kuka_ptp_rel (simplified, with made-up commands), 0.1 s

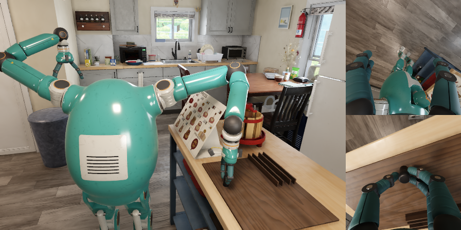R joints 130 103 87 123 86 61 -17, -200 -480 45, 1 0 -100, 100 -5 1, 17, tips 0 -18 146, 12 17 147, -12 17 147. L joints 123 98 -73 115 -55 110 0, 323 324 338, 0 0 -100, 64 -77 0, 126, tips 0 75 145, 12 -74 147, -12 -74 147. Torso joints 467. Base. Camera -942 -246 605, 93 -2 -36, -2 -100 1

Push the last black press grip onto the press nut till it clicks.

R: PTP_REL {A1 -0.09, A2 -0.11, A3 -0.09, A4 0.04, A5 -0.13, A6 0.16, A7 0.07}
R: GRIP(1.5)
R: SET_middle({middle_x 0.0, middle_y -1.2, middle_z -0.1})
